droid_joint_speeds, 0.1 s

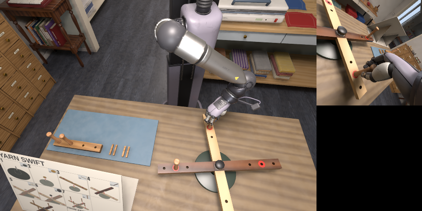R joints 123 9 55 103 -81 -90 150, 455 -23 133, 2 -1 -100, 37 -93 1, 8, tips 13 29 105, 20 49 105, 5 50 106, -9 34 53. Torso joints 775. Base. Camera 771 -258 756, -56 3 -83, 11 99 -5

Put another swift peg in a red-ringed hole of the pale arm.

[0.09, 0.21, -0.12, 0.18, -0.08, 0.08, -0.05, 1.00, 0.000, 0.000, 0.000, 0.000, 0.000, 0.000, 0.000, 0.000, 0.000, 0.000, 0.000, 0.000, 0.000, 0.000, 0.000, 0.00]
